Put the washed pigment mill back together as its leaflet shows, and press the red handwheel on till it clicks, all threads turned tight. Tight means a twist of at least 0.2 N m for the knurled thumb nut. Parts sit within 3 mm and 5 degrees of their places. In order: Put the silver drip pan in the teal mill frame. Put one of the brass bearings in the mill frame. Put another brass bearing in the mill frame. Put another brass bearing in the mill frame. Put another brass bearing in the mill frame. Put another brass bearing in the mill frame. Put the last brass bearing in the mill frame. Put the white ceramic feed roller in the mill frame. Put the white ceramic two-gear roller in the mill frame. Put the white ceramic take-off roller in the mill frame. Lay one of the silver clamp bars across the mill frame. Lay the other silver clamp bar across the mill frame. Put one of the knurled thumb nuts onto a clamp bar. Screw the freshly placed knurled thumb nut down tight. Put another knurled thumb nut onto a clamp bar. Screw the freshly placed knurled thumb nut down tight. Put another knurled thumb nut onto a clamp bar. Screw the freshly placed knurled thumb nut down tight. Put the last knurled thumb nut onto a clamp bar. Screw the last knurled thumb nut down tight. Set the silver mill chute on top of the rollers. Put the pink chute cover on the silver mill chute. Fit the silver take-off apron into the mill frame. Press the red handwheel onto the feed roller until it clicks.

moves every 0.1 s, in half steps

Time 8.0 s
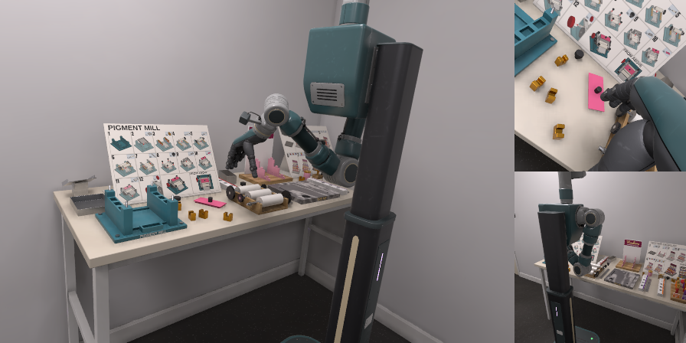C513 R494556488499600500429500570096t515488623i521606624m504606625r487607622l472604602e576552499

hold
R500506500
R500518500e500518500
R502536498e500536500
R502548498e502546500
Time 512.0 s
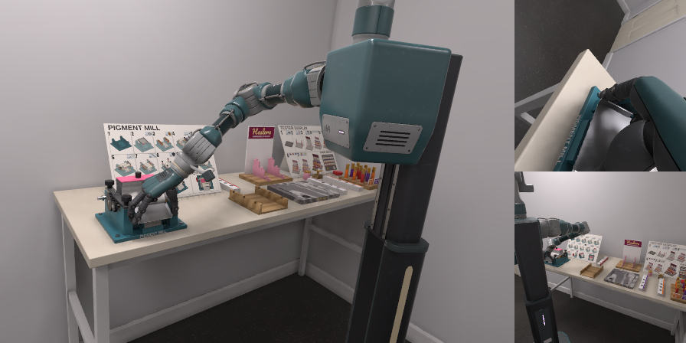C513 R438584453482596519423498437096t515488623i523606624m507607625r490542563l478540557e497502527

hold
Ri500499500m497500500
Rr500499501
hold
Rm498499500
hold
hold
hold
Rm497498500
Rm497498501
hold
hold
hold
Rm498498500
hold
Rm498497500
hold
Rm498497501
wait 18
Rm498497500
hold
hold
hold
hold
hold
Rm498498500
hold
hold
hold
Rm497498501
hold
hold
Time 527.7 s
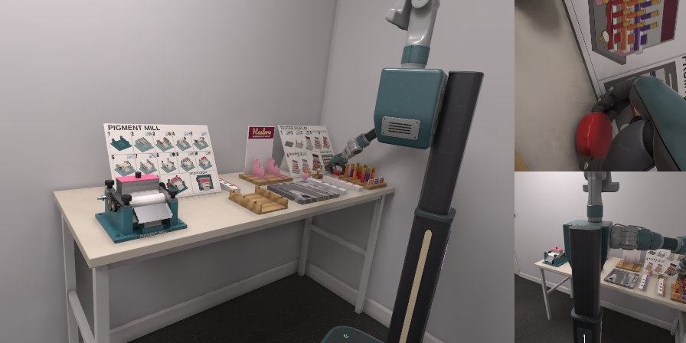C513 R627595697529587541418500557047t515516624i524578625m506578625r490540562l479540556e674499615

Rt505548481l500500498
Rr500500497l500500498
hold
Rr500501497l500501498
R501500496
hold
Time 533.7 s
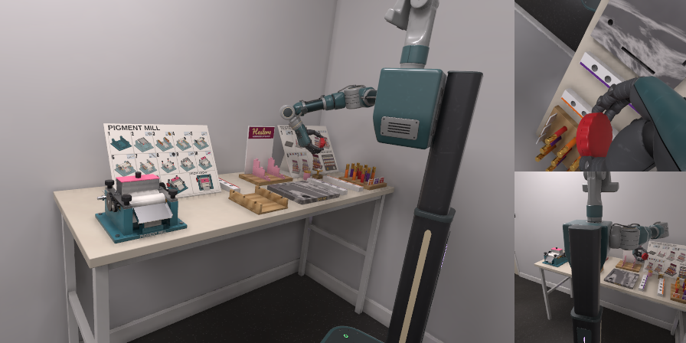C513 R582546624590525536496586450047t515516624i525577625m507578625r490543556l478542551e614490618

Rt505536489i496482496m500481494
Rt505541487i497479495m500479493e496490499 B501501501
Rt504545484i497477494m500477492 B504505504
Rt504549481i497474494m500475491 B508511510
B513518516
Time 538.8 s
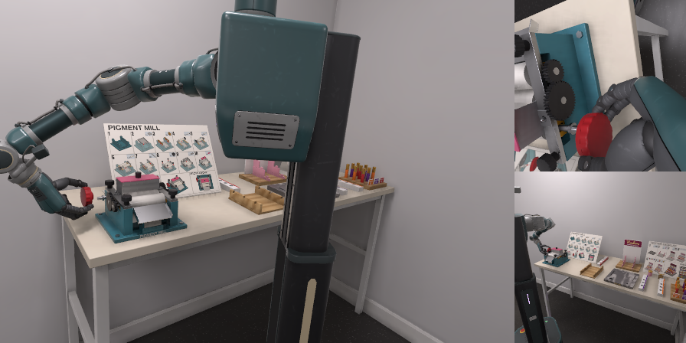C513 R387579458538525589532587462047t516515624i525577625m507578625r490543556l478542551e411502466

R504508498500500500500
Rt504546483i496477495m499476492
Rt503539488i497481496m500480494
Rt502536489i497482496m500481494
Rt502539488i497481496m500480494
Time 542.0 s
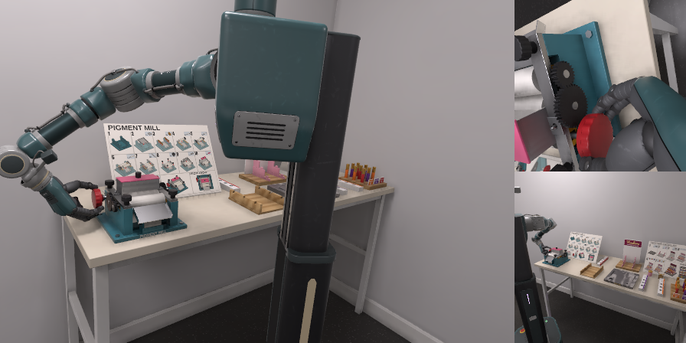C513 R393580462544522587533586462047t515515624i524577625m507578625r490543556l478542551e412502470

R516500512
hold
R513500510
R507500505
R502500500
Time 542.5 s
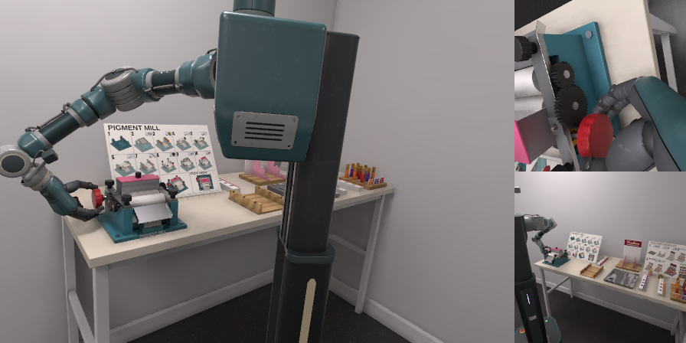C513 R393580462544522587532587462047t514515624i524577625m507578625r490543556l478542551e412502471

R498500498
R496500497t507549481i497476494m499475491
R495500495
Rt505547483i497477495m499476492
R497498494t502539488i498481496m500480494
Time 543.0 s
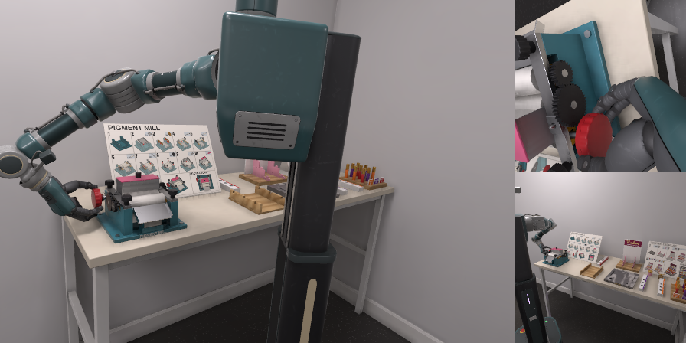C513 R392580462545521587533586462047t517515624i524577625m506578625r490543556l478542551e412503469

Rt503543485i498479495m500478492
Rt503547482i497476494m500476491
Rt502543485i497479495m500478492
Rt503549481i497475494m500475491
R504498498
R506498501t502539488i498481496m500481494
Rt500514498i499494499m500493498
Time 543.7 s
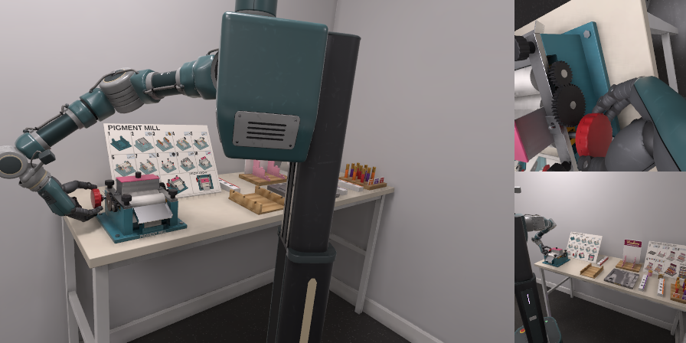C513 R392580461544521587533586462047t517515624i524577625m506578625r490543556l478542551e412503469

Rt500499500i500501500m500501500
Rt500499500i500501500m500501500
Rt501499500i500502500m500502500
Rt501499500i499502500m500502500
Rt501495499i499506500m500505500r500499501l500499501
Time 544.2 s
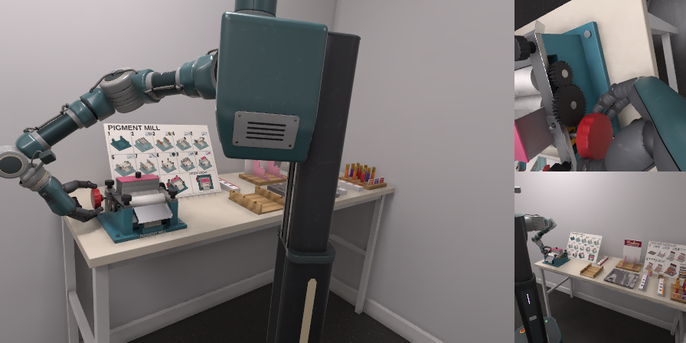C513 R392580461544522587533586462053t516512624i524580625m506580626r490543556l478542551e412503469

Rt499490500i500511500m500510500r500499502
Ri500510500m500510500r500498506l500499504
Rt498495500i500505500m500505500r500499504l501499504
Rt499500500i500499500r500497505l501499506
Ri500498500m500499500r500498504
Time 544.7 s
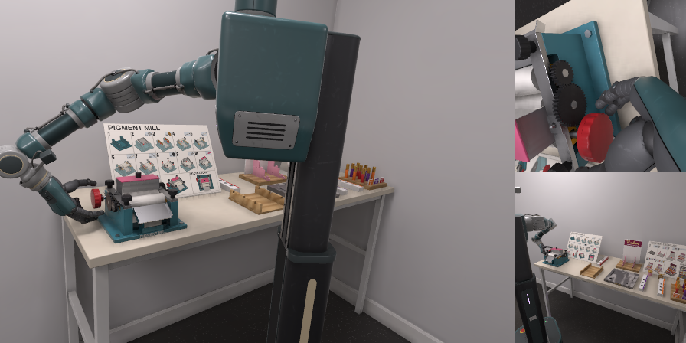C513 R392580462544521587533586462072t515503624i523590626m506590626r490541561l479540556e412503469

Rl500499504
Rr500500502l500500502
hold
Rr500501501
R495498493r500501501
R486496484r500501501
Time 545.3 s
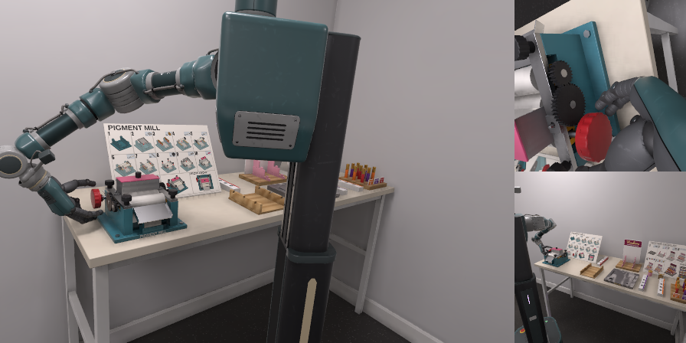C513 R391580461544521587533586462071t515504624i523589626m506590626r490540565l478539559e412503468

R474494473
R470492467
R468480468
R470466471
R479444480
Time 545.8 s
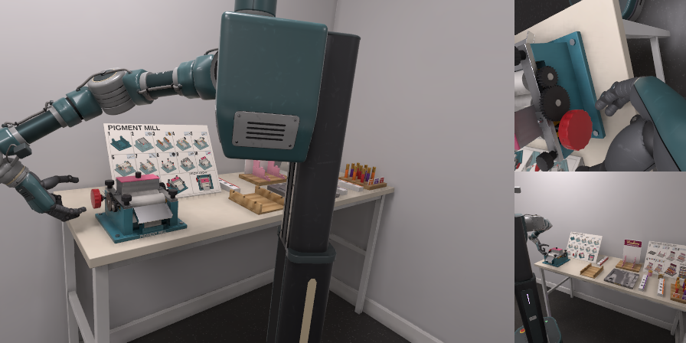C513 R383575454544522587533586462071t515504624i523589626m506590626r490540566l478539559e409504459

R490430485e492460497
R500422484
R507426475t500498500i500503500m500502500
R515442462
R520462449
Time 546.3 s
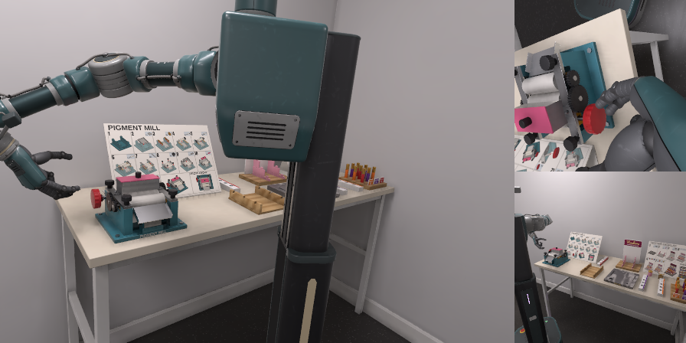C513 R384558447544522587533586462074t515502624i524592626m506591626r490540566l478539559e408494461

R522482447
R517492456
R513498474
hold
hold
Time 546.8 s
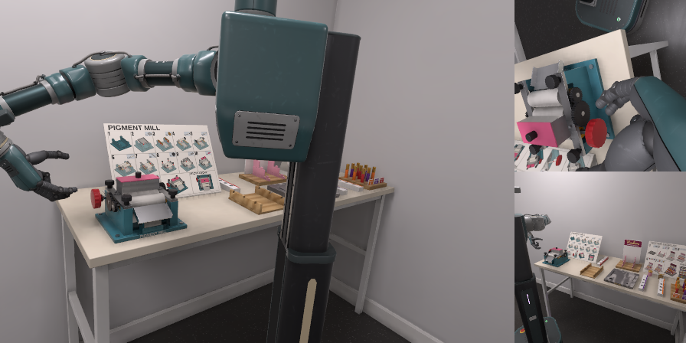C513 R386556440544521587533586462074t515502624i524592626m506592626r490540566l478539559e408493458

hold
R502498498
hold
hold
R502500498
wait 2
R504498498
hold
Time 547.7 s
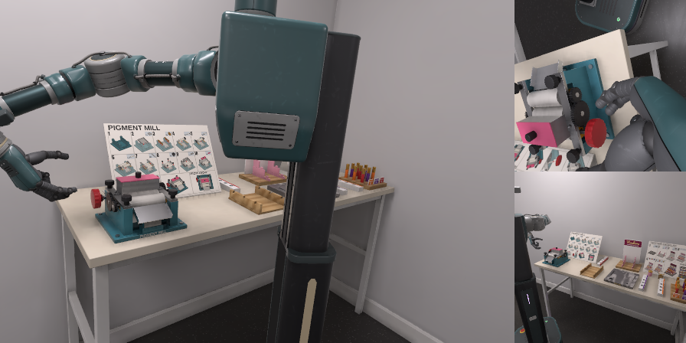C513 R386557440544521587533586462074t515502624i524592626m506592626r490540566l478539559e408494458

hold
hold
hold
hold
hold
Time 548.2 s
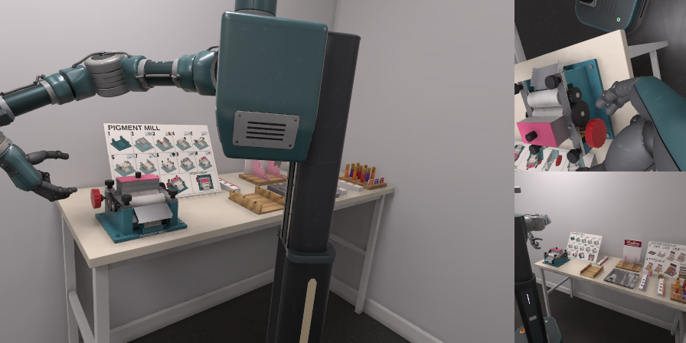C513 R386556440544521587533586462074t515502624i524592626m506592626r490540566l478539559e408494458

hold
hold
hold
hold
hold
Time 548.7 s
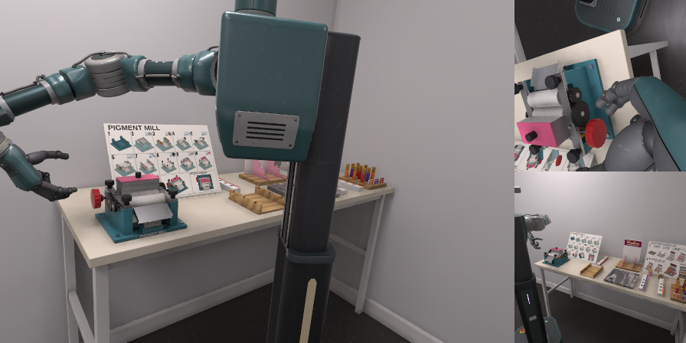C513 R386556440544521587533586462074t515502624i524592626m506592626r490540566l478539559e408494458

done
